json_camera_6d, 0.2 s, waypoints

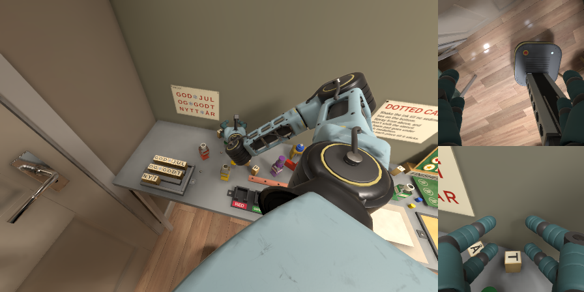R 60 -88 734, -2 -49 87, 100 -2 1, 32, tips 19 -24 131, 19 24 131, -19 24 131, -19 -24 131. L -345 266 162, 0 64 77, 70 -55 46, 112, tips 19 66 131, 19 -66 131, -19 -66 131, -19 66 131. Base. Head -46 50. Camera 592, 0 -64 -77
{"right": {"position": [0.060, -0.088, 0.734], "rotation": [-0.008, -0.873, -0.488, 1.000, -0.016, 0.011], "gripper": 0.032, "thumb": [0.019, -0.024, 0.131], "index": [0.019, 0.024, 0.131], "middle": [-0.019, 0.024, 0.131], "ring": [-0.019, -0.024, 0.131]}, "left": {"position": [-0.345, 0.266, 0.162], "rotation": [-0.714, -0.536, 0.451, 0.701, -0.548, 0.457], "gripper": 0.112, "thumb": [0.019, 0.066, 0.131], "index": [0.019, -0.066, 0.131], "middle": [-0.019, -0.066, 0.131], "ring": [-0.019, 0.066, 0.131]}, "base": [0.000, 0.000, 0.000], "head": [-0.794, 0.873]}

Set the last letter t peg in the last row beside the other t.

{"right": {"position": [0.061, -0.087, 0.738], "rotation": [-0.017, -0.868, -0.497, 0.999, -0.034, 0.024], "gripper": 0.031, "thumb": [0.019, -0.024, 0.131], "index": [0.019, 0.023, 0.131], "middle": [-0.019, 0.024, 0.131], "ring": [-0.019, -0.024, 0.131]}, "left": {"position": [-0.347, 0.267, 0.162], "rotation": [-0.714, -0.537, 0.450, 0.700, -0.548, 0.457], "gripper": 0.112, "thumb": [0.019, 0.066, 0.131], "index": [0.019, -0.066, 0.131], "middle": [-0.019, -0.066, 0.131], "ring": [-0.019, 0.066, 0.131]}, "base": [0.000, 0.000, 0.000], "head": [-0.793, 0.873]}
